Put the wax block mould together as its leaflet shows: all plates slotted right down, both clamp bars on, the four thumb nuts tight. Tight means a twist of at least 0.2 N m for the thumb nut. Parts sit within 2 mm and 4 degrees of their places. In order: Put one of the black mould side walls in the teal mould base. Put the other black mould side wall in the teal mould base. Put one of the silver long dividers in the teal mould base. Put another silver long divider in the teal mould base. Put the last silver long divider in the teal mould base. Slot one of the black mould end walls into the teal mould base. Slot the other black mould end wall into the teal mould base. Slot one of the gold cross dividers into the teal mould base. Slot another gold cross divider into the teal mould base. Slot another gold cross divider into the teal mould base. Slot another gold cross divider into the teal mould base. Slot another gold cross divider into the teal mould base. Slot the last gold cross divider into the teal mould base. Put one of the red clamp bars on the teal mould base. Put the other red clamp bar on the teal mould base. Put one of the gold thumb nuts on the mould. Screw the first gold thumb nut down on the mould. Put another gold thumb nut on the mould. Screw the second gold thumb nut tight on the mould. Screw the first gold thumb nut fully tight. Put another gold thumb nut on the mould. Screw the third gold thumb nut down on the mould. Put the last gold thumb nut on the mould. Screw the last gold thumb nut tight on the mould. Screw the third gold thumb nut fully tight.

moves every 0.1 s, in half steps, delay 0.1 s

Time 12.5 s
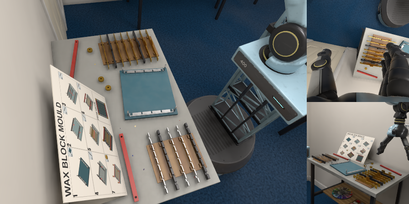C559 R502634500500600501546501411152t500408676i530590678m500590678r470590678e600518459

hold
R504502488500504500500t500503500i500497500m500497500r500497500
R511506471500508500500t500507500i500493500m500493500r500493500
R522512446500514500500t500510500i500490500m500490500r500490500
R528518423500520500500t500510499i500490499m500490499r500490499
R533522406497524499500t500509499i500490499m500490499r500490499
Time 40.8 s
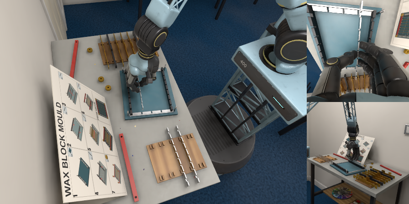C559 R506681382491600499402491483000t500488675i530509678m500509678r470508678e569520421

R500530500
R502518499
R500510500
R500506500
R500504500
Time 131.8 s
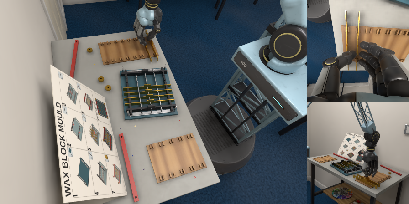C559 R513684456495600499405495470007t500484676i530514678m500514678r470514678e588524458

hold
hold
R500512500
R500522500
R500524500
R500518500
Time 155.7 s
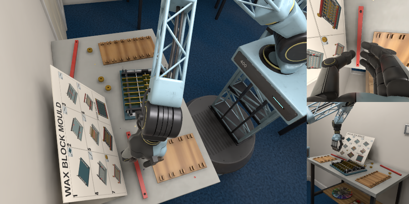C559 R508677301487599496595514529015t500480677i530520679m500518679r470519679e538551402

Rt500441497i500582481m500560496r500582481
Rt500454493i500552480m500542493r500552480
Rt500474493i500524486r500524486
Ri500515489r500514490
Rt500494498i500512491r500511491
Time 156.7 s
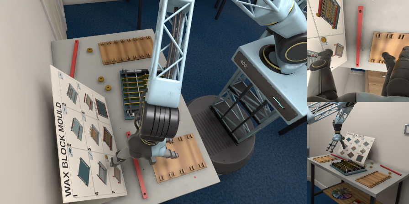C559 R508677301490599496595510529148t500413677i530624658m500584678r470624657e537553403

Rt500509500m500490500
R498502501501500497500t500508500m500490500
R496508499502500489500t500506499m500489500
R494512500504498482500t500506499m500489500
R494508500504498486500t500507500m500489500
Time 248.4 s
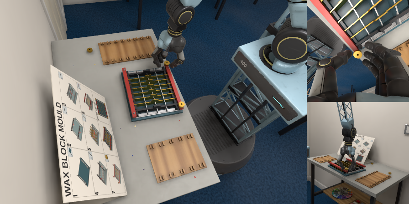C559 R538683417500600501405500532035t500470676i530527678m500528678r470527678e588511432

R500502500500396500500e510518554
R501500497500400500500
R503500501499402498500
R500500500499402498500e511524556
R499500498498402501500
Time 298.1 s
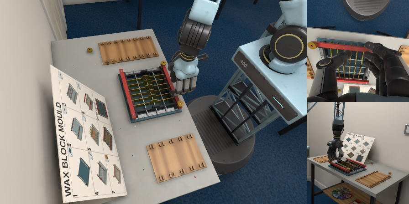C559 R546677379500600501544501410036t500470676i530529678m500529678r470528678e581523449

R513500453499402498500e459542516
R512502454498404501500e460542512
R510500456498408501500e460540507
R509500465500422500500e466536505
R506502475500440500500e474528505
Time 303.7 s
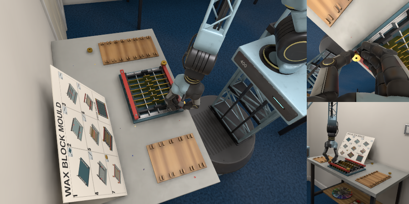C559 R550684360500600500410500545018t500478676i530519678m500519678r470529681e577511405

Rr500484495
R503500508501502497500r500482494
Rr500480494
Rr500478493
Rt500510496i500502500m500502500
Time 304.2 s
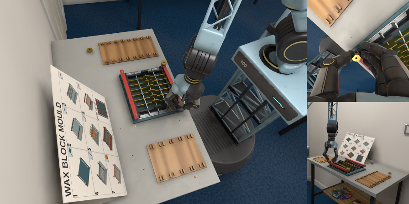C559 R550684360499600499410500544018t500478676i530519678m500519678r470529680e577511405

Rt500506496i500506500m500506500r500481492
Rt500501496i500509500m500509500r500484492
Rt500499497i500508500m500508500r500486492
R505500509502500499500t500498497
R506498506502466499500t500498498r500487493
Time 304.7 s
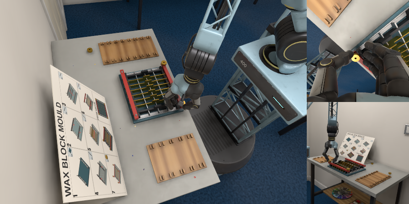C559 R550684360499600499410500544030t500474674i530528678m500528678r470528678e576511405

R506496506503426497500t500498499i500501500m500501500r500488494
R504496505501406497500t500498500r500496498e485520554
R499500503500404500500t500499501r500509505e482524557
R499502503500404500500r500512506
R499502503500402500500t500500501r500510504
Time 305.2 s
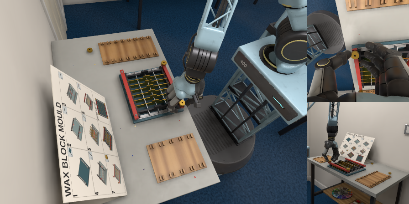C559 R551684361500600500403500476037t500469674i530529678m500529678r470522675e574514414

R496502501500402500500t500501501e480528551
R498500501500404500500t500502501
R498500501500406500500t500503501e481530549
R497500499500408500500t500504500
R499500498500410500500t500504500e483530544
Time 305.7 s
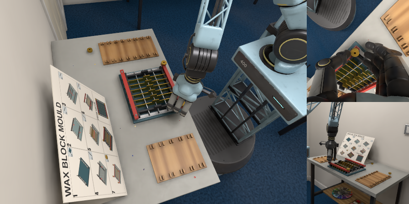C559 R551684361500600500457500410039t500467676i530529678m500529678r470529678e569521427

R499500498500410500500
R500500500500412500500e485532541
R500500500500414500500
R501500502500412500500t500499500
R500500500500412500500t500498500e487532536
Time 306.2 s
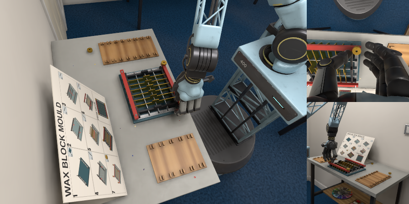C559 R551684361500600500538500407036t500470676i530529678m500529678r470529678e565529437

R500500500500414500500
R500502500499414498500
R502500499500414500500e489530529
R502500499498416501500
R501500502500416500500
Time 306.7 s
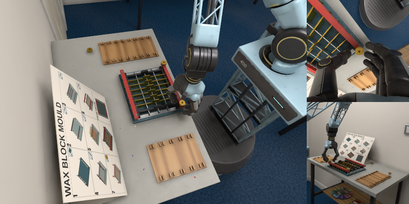C559 R551684361500600500593500464037t500469676i530529678m500529678r470529678e562537446

R500500500500422500500e489526523
R499500498500452500500
R500500500500482500500
R500500500
hold
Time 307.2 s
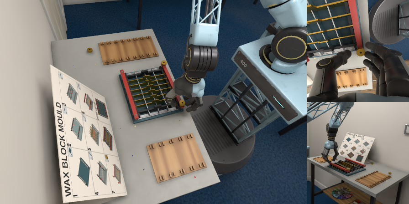C559 R551684361500600500600500509038t500468676i530529678m500530678r470529678e560542451

R500502500t500503500i500498500r500499500
R509504495t500506500i500495500r500495500
R514508493t500509500i500491500r500492500
R511506496t500511500i500489500r500490500
Rt500506500i500494500r500489500
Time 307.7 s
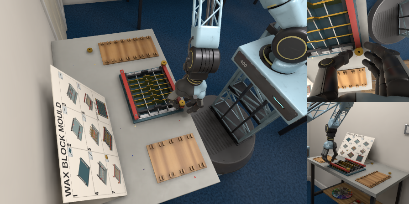C559 R553685360500600500600500509032t500475676i530523678m500530678r470524678e559542449

R502500499t500506500i500495500r500495500
Rt500502499i500499500r500499500
Rt500507497i500497499m500497499r500500499
Rt500514494i500494497m500493498r500495497
Rt500521490i500490496m500489497r500491496
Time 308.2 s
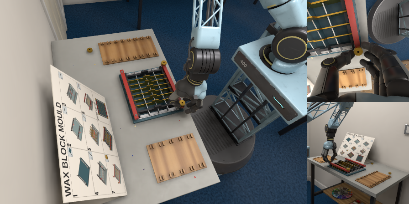C559 R553685360500600500600500509025t500480676i530516678m500528677r470517677e559542449

R502500499500504500500t500522490i500491497m500490498r500491497
R503498501500518500500i500493498
R503498501500532500500i500493498
R503498501500548500500t500518492e506488492
R503498501500560500500t500517492i500495498
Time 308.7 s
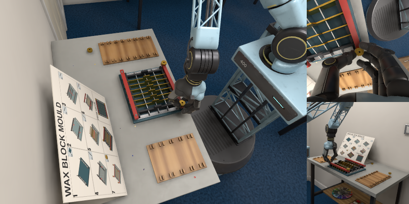C559 R552685360500600500600500492014t500485674i530511676m500522676r470507674e559541448

R503498501500566500500t500516493i500496499r500501501
R503498501500568500500t500515494i500497499e509480484
R503498501500566500500t500514494i500498499m500496499
R503498501499560498500r500501500
R504498499499550498500t500513495i500499500e506486487
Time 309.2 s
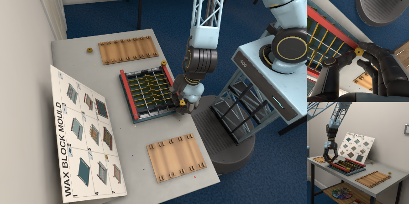C559 R551685361500600500579500439015t500484675i530510676m500522677r470508675e561537444

R506498498500540500500m500497499r500502501
R505498496500524500500
Rt500513495i500501500
Rt500512495
Rm500498499r500501500
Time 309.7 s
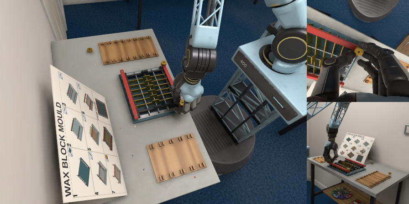C559 R550685362500600500564500423015t500484675i530510676m500522677r470510676e562534442

Rt500509496
Rt500503499m500499500
Rt500499500m500500501
Rm500501500
Ri500502501r500501500
Rt500501499i500504500m500502499r500502500
R503498497500498500500t500499499i500506501m500504500r500504500
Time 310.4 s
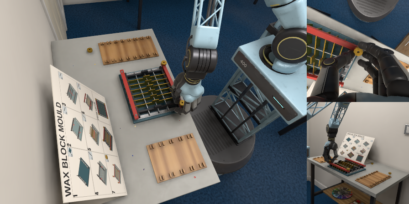C559 R551685361500600500564500423020t500480676i530509676m500523677r470511676e562534442

R504498494500466500500t500493499i500514501m500508501r500510501e494514513
R506498494499432498500t500488499i500521502m500511501r500514502
R507498496499416498500t500487500m500510501r500513502e490528527
R506498498500414500500t500492500i500508501m500506501r500509501e491526524
R508498497500414500500t500498501m500502501r500505501
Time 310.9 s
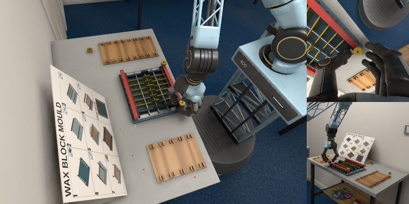C559 R552685360500600500593500463044t500468675i530529677m500535677r470525677e561538445

R506500500500420500500m500499500e492522520
R504500501500450500500m500498500
R502500499500482500500t500501500m500497500r500501500
Rm500497500
R500500500m500497500
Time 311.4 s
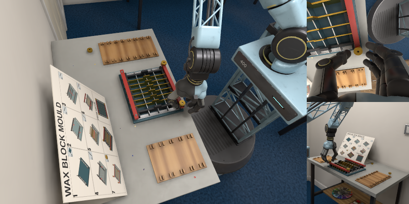C559 R553685360500600500600500509043t500468676i530530678m500534678r470529678e559543449

Rm500497500
Rm500497500
Rt500504500i500498500r500497500
R500502500t500507500i500494500m500495500r500493500
Rt500510500i500491500m500492500r500490500
R500502500t500511500i500489500m500490500r500489500
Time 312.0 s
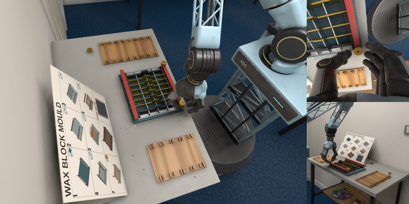C559 R553685360500600500600500508035t500471676i530527678m500529678r470527678e559543449

Rt500505500i500490500m500489500r500495500
Rt500505500i500496500m500495500r500495500
Rt500501500m500500499r500499500
Rt500509497i500498499m500497498r500496499
Rt500516493i500494497m500492497r500493497
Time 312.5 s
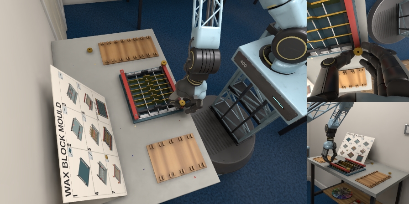C559 R553685360500600500600500508018t500479676i530517678m500520678r470517678e559543449

Rt500519492i500492497m500490497r500491497
R502500499500508500500t500516493m500489497r500494498
R501498502500524500500m500488497
R501498502500542500500i500497499e504488494
R498498501500556500500t500514495i500498500
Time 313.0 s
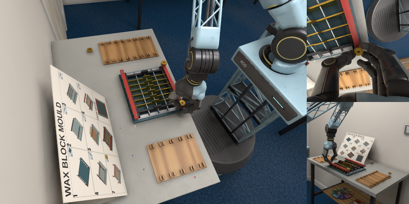C559 R552685360500600500600500497014t500483675i530512676m500520678r470508675e559542449

R499498503500564500500t500513495m500489496
R499498503500568500500t500511495m500493497r500501500e509480484
R500500506500566500500t500510496m500495498
R501498508500562500500t500509496i500498499m500497499r500502501e513480487
R504498505502556499500t500508497m500497499r500502501e510482486
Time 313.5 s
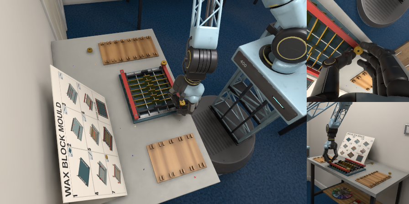C559 R551685360500600500583500444010t500483675i530513677m500516677r470509675e561538445

R504500505502548499500
R506500504500532500500
R507498502500516500500
hold
hold
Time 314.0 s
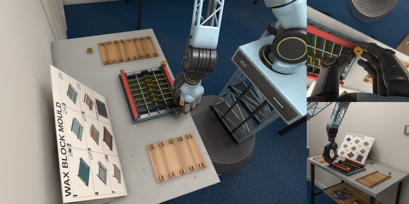C559 R550685361500600500563500423013t500482676i530513676m500518678r470510676e562535442

Rt500507497i500499500m500496499
Rt500502499i500499500m500499500
Rt500499500i500501500m500501500
Rr500501500
Ri500502500m500501500r500502500
R504500499500496500500t500500499i500502500m500501500r500502500
R506500498500464500500t500498499i500504500m500503500r500504500e494514513
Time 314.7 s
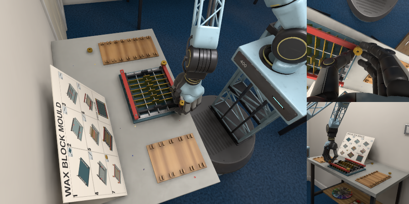C559 R551685361500600500563500422017t500479676i530513676m500519678r470511676e563534442

R507498496500432500500t500494500i500508501m500507500r500510501
R507498496499416498500t500490499i500512501m500510500r500514501e488528527
R507498496499412498500t500490499i500512501m500509500r500513501e488528527
R506500498500412500500t500494500m500505500r500509501e489528525
R506500500498418501500t500498500m500501500
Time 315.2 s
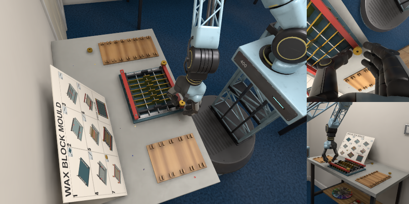C559 R552685360501600500595500470036t500470675i530525677m500529678r470525677e560540447

R506500500500450500500
hold
R499500498500498500500
hold
hold
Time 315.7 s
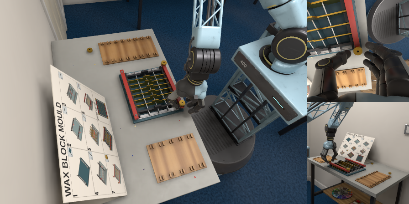C559 R553685360500600500600500509039t500468675i530529678m500530678r470529678e560543450

R500500500i500499500m500499500r500499500
R500502500t500504500i500495500m500495500r500496500
Rt500508500i500492500m500492500r500492500
Rt500511500i500490500m500490500r500490500
Rt500511500i500490500m500489500r500489500
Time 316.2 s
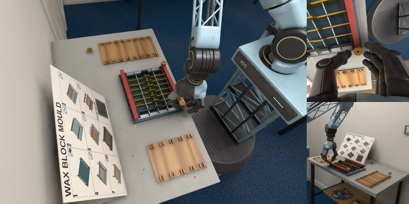C559 R553685360500600500600500508032t500471675i530525678m500526678r470525678e559543450

Rt500509500i500496500m500495500r500496500
Rt500504500i500496500m500499500r500496500
Rt500504498i500498499m500497498r500499499
R501500502t500509495i500496498m500493497r500496498
R501500502500502500500t500512494i500495498m500491497r500495498
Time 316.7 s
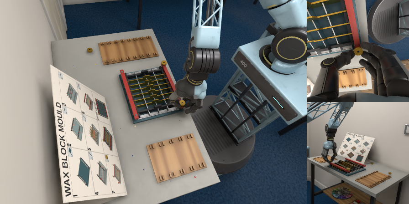C559 R553685360500600500600500508016t500480676i530515677m500519678r470516677e559543450

R500500500500516500500t500513494r500495498
R498498501500534500500t500515493i500495498m500489496r500495498e502492493
R498498501500550500500t500517493i500495498m500488496r500495498
R499498503500560500500m500487496r500497499e506484485
R499498503502564499500i500496499m500486496r500498500
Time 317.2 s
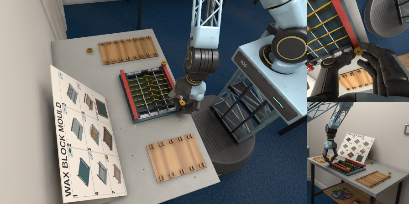C559 R552685360500600500598500481013t500483674i530510675m500519678r470508674e560541448

R499498503500566500500i500498499m500486495e509480482
R499498503500566500500t500515494i500499500m500485495
R501498502500562500500t500514494m500486495e509482482
R502498499500552500500t500514495i500501500r500501500
R501498497500540500500t500513494m500486495
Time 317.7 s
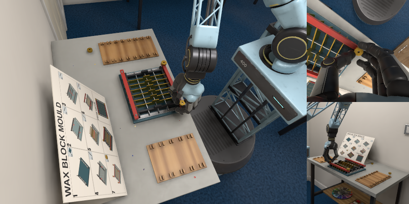C559 R551685361500600500573500432015t500482674i530508675m500519678r470507674e562537445

R503498497502524499500t500513495e501494491
Rm500489496r500501501
Rt500512495
hold
Rt500509497m500492497
Rt500503499m500497499
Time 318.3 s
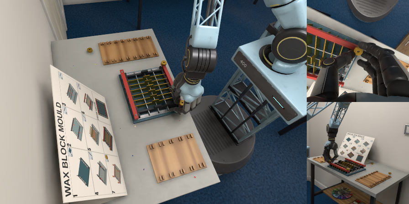C559 R551685361500600500563500423014t500481675i530510675m500518678r470509675e562535443

Rt500499500m500501500
Ri500501500r500501500
Rt500500499i500502500m500501500
Rm500501500r500502500
R502500499500494500500t500499499i500504500m500503500r500504500
R503500497500464500500t500494500i500511501m500507500r500511501
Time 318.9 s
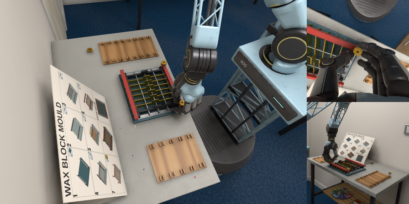C559 R551685361500600500563500423019t500478675i530511675m500520678r470510675e562535443

R505498496498432501500t500489500i500515502m500509500r500516502e494520519
R505498496498416501500t500487500i500513502r500514502
R506498498500414500500t500494501i500509502r500509502e489528525
R508498497500412500500t500499501r500505501
R508500499500418500500e493524522
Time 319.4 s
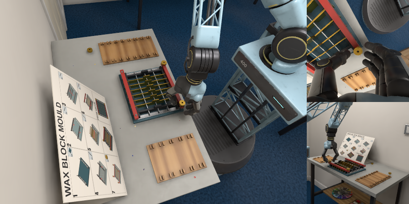C559 R552685360500600500597500478040t500466676i530528678m500529678r470527678e560540447

R504500501500450500500t500502500e494516513
R500500500500482500500r500501500
hold
R502500499
hold
hold
